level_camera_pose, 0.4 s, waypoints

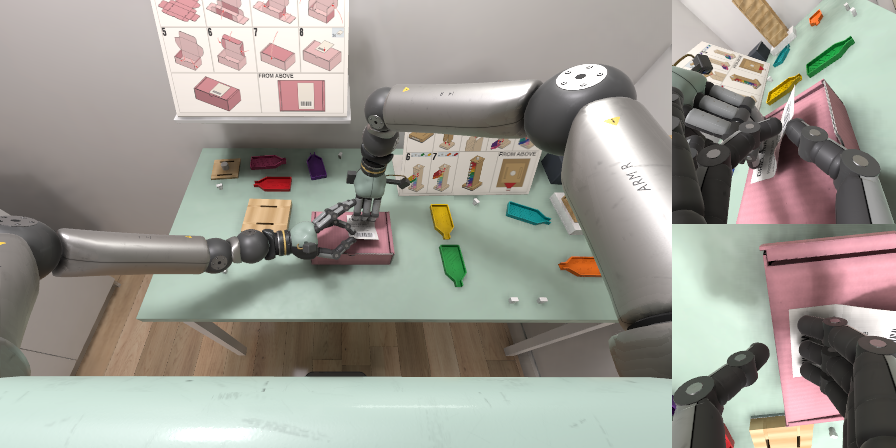R 74 622 466, -9 99 -7, -1 -7 -100, 24, tips 0 -22 145, 23 20 146, 0 20 146, -23 21 147. L 34 593 363, 96 17 22, 3 72 -69, 2, tips 0 11 144, 23 -86 142, 0 -9 146, -23 -78 145. Base. Head 0 56. Camera 1505, 0 83 56, 100 0 0
R519656367491599493499493400024t500500500i500500500m500500500r500500500 L509648341596517522503572431002t500500500i500500500m500500500r500500500 B500500500 E500500

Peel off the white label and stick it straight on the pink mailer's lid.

R519658367490599495499494400025t500499500i500500503 L507648338596517522503572430028t500517500i500485489m500491500r500477486
